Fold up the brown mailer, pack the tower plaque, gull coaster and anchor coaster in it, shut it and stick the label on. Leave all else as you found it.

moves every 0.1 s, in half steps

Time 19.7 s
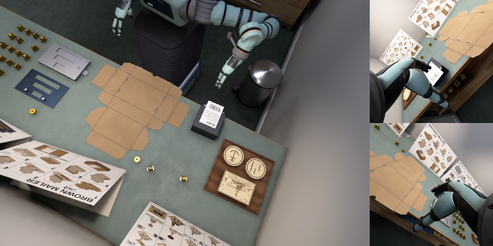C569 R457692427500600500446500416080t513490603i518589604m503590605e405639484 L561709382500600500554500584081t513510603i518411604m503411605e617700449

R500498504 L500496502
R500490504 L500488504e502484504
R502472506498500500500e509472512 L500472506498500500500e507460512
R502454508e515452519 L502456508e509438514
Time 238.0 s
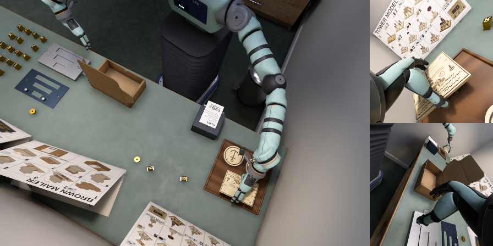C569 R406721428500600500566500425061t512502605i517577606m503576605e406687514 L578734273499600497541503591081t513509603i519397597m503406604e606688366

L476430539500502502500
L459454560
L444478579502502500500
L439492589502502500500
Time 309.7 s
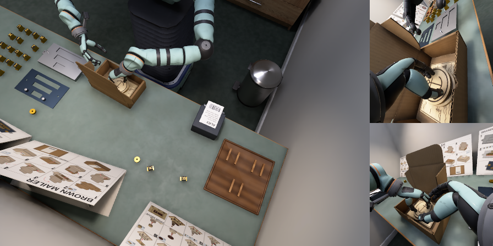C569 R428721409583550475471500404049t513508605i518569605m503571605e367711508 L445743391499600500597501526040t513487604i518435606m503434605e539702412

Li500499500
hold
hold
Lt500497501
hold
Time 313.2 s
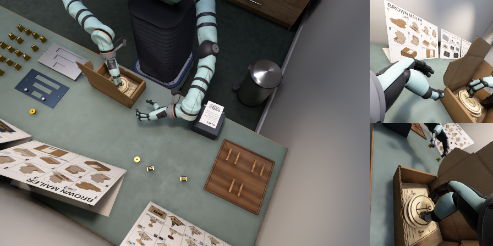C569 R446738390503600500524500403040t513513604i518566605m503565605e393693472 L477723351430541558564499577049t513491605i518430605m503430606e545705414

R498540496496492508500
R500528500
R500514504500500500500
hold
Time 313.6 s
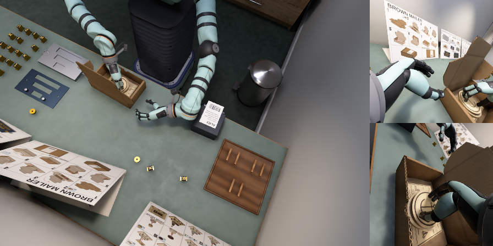C569 R446743390500600500526500403040t513513604i518566605m503565605e395696472 L477723351430542558564500577049t513491605i518430605m503430606e545705414

R496500502
hold
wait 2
Ri500499501m501500501 L498496504
Rt499500501 L496496506
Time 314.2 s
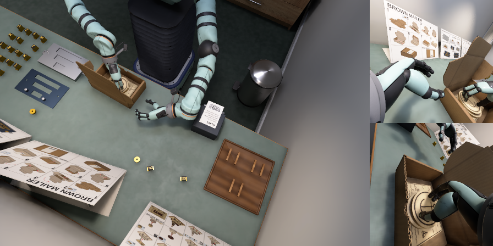C569 R446743390500600500526500403039t513513604i518566605m503565605e395696472 L477723351430542558564500577049t513491605i518430605m503430606e545705414

L496496506
Rt498500500
Rm500501500
hold
R498502504
R498508504m499501500
R498512504i499500499
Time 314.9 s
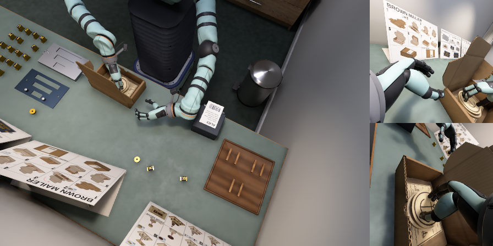C569 R446743390500600499526499403039t512513604i518565606m504565605e395697472 L477723352430542558564500577049t513491605i518430605m503430606e545705414

R498516504
R498518502 L498498502
hold
R496520502
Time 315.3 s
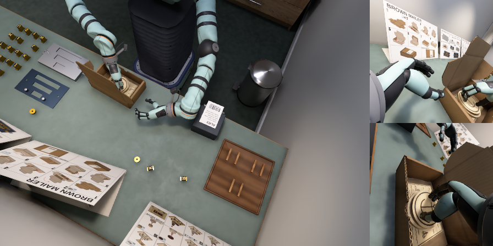C569 R446743390500600500526500403039t512513604i517565605m503566605e395697472 L477723352430542558564500577049t513491605i518430605m503430606e545705414

Rt501500501i501500501
hold
Ri501501501m501500501
hold
Rt501500500 L492496506
L475494523
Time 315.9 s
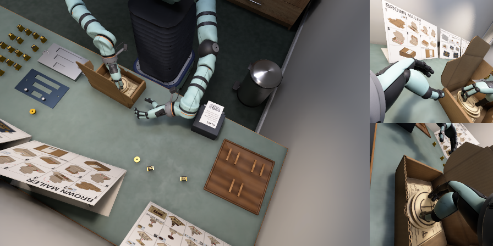C569 R446743390500600499526499403039t512513604i518565605m504565605e395697472 L475723353430542558564500577049t513491605i518430605m503430606e545706414

L466492538498502500500
L478492543
Rt501500501i500502500 L494494542
L508498542
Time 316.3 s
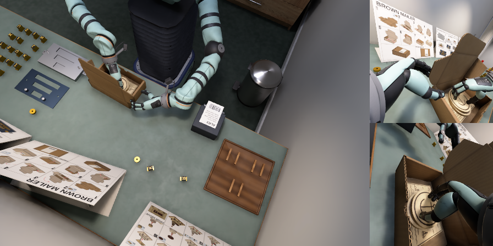C569 R446743390500600499526499403039t512513604i518565605m504565605e395697472 L472722363431543558564501577049t513491605i518429605m503430606e553711417

L516504543
L514508543
L508510544i500502500
Rm500501500 L500512544i500503500
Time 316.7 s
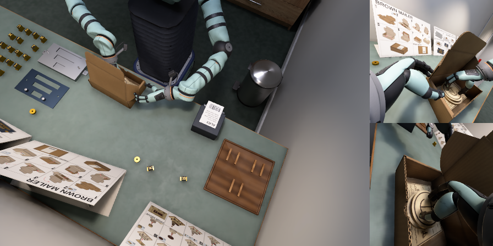C569 R446743390500600500526500403039t512513605i518565605m504565605e395697471 L475724372430543557564501577050t513491605i518428605m503429606e563714422

L490510543m500502499
Ri500502500 L478504537i500505500
Rm499500501 L465494528i500506500
Rt502500500i500502500 L459486514
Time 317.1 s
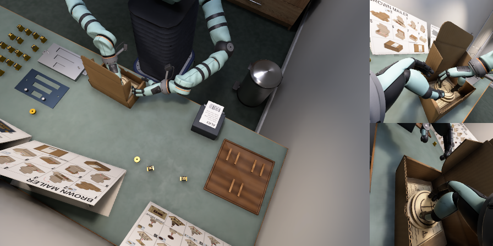C569 R446743390500600500526500403039t512513605i518565605m503566605e395697471 L470724379430543558564501577047t513491605i518432605m503431605e566716424

L454484504
L454484496m500499501
L455488490i500499501
L457490484i500497501
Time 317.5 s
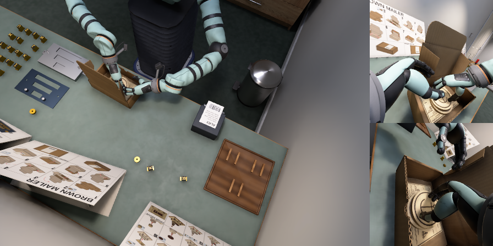C569 R446743390500600499526500404040t512513604i518566605m503565605e395697471 L460722378431543558564501576047t513491605i518433606m503431605e559715421

L457492480i500497500
Rm500501501 L463496480500500500500
L471500483
Rt503500501 L484500491m501497500
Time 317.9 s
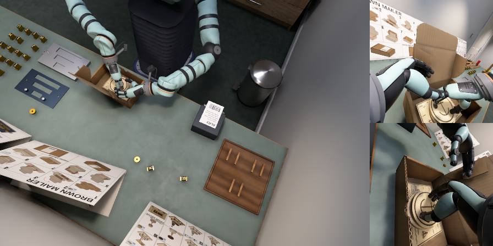C569 R446743390500600499526500404040t512513604i518566605m503565605e395697472 L454721374431542558564500576048t513491605i518431605m503431606e550714418

L494500496
hold
hold
Rm500500501 Lm500497499
Ri500500501
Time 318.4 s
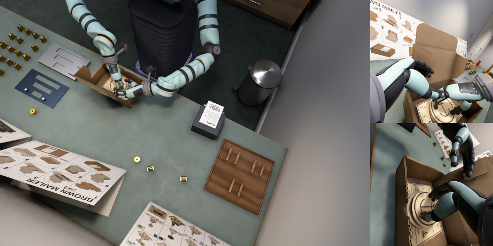C569 R446743390500600500526500404040t512513605i518566605m503566605e395697471 L453721374430543558564501577048t513491605i518430605m504431605e549714418

hold
Lm500497500
Rt503500500i500499500 Lm500497500
hold
Lm500497500
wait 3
Rm501501500
hold
Ri500499499
Rm500501500
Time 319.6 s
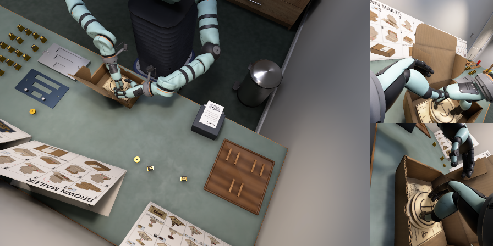C569 R446743390500600499526499404040t513513604i518566605m504565605e395697472 L453721374431543558564501577049t513491605i518430605m503430605e549714418

Ri500498499
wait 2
Rt503500501i500500501
Ri500501501m499500501
L504500504
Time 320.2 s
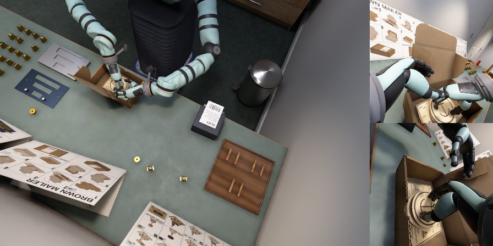C569 R446743390500600500526500404039t513513604i518564605m504566605e395697471 L453721374431543558564501577049t513491605i518430605m503430605e549714418

L523500517e532500506
L542502528
L552504531
Ri500502500 L554502529498504498500m500499501
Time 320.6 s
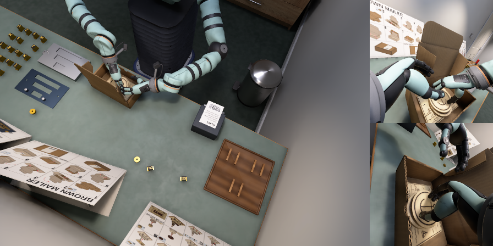C569 R446743390500600500526500404039t513514605i518564605m503566605e395697471 L461722379430543558564501577049t513491605i518430605m504428605e560715421

L552494533494510492500
L542490536491514486500m500502500
L523492521493510490500
Rt503499500
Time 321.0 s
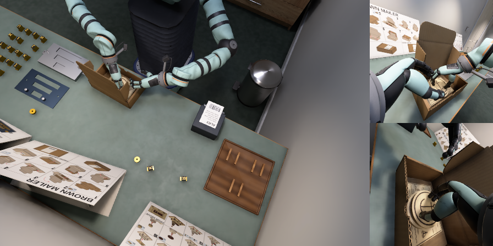C569 R446743390500600500526500404039t513514605i518565605m503566605e395697471 L470721386437550560569501572049t513491605i518430605m504429605e568711423

hold
hold
hold
Ri500502501
